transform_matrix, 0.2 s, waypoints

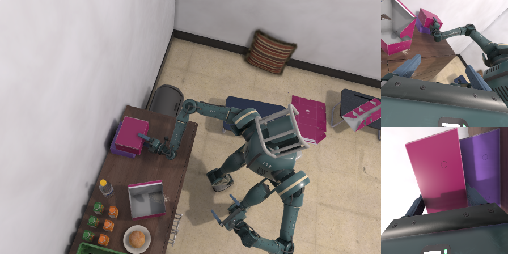R 578 -482 933, 52 -85 0, 0 1 -100, 87. L 417 105 1092, 0 -95 -31, -94 -11 32, 110. Camera 847 225 2602, -31 -33 -89, -85 52 9
right matrix: -0.851 0.002 0.524 0.578 -0.524 0.007 -0.851 -0.482 -0.005 -1.000 -0.005 0.933; gripper: 0.087
left matrix: 0.341 -0.940 0.001 0.417 -0.293 -0.107 -0.950 0.105 0.893 0.324 -0.312 1.092; gripper: 0.110

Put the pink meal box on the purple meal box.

right matrix: -0.852 0.002 0.524 0.578 -0.524 0.010 -0.852 -0.482 -0.007 -1.000 -0.007 0.933; gripper: 0.108
left matrix: 0.341 -0.940 0.001 0.417 -0.293 -0.107 -0.950 0.105 0.893 0.323 -0.312 1.092
